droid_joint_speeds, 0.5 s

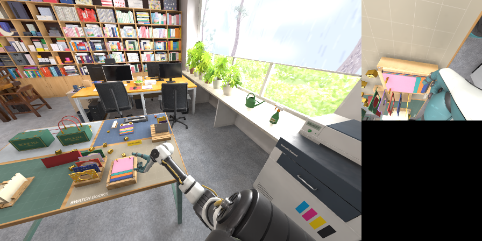R joints 15 19 97 55 -74 157, 574 -216 123, 81 58 -5, -20 20 -96, 61, tips 15 -5 124, 15 97 125, 6 44 74, -10 41 66, -22 39 59. Torso joints 428. Base. Head -46 32. Camera 56 -68 712, 59 -60 -54, -72 -70 0

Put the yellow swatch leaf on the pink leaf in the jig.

[0.05, 0.28, -0.09, -0.35, -0.07, -0.56, 0.74, 0.000, 0.040, 0.000, 0.001, -0.041, 0.000, 0.000, 0.000, 0.000, 0.000, 0.000, 0.000, 0.000, 0.000, 0.000, 0.000, 0.000, 0.000, 0.000, 0.00, 0.00]
